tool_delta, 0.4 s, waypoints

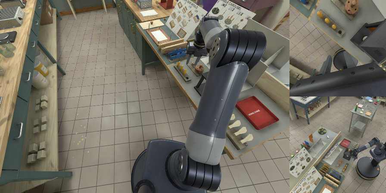R 295 507 578, -1 100 0, 98 1 -19, 40. Base. Camera 1590, 0 84 54, 100 0 0

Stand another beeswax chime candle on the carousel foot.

R600508626500500501500 B500500500
